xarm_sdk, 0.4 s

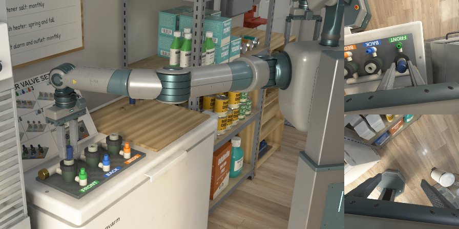R 503 -140 1162, 0 0 -100, 0 -100 0, 128. L 8 910 964, 0 0 -100, -67 74 0, 38. Base. Camera -1382 915 1691, 89 -22 -40, -23 -97 4
right.set_servo_cartesian([503.5, -140.1, 1161.9, 179.9, 0.1, -0.1])
right.set_gripper_position(850)
left.set_servo_cartesian([7.7, 910.5, 964.3, -179.9, -0.2, -138.0])
left.set_gripper_position(251)
base.move(0.0, 0.0, 0.0)

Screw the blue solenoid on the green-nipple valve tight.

right.set_servo_cartesian([503.6, -140.0, 1161.9, 180.0, 0.2, -0.1])
left.set_servo_cartesian([7.5, 910.8, 965.0, -180.0, -0.1, -138.0])
left.set_gripper_position(152)
base.move(0.1, -0.1, 0.0)
